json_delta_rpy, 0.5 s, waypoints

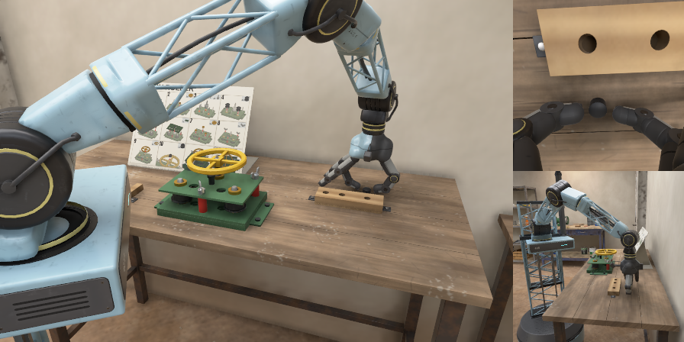R 815 327 13, 1 0 -100, -76 65 -1, 35, tips 0 -30 158, 30 125 157, 0 28 160, -30 124 157. Base. Camera 244 -537 510, 24 88 -40, 96 -27 -1

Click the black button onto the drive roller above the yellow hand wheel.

{"arm": {"position": {"x": -0.1, "y": -0.8, "z": 0.5}, "rotation": {"roll": 0.0, "pitch": -0.1, "yaw": 0.0}, "grip": 0.16, "thumb": {"thumb_x": 0.0, "thumb_y": 5.6, "thumb_z": -0.3}, "index": {"index_x": 0.0, "index_y": -0.1, "index_z": 0.3}, "middle": {"middle_x": 0.0, "middle_y": -6.4, "middle_z": 0.0}, "ring": {"ring_x": 0.0, "ring_y": 0.4, "ring_z": -0.5}}}
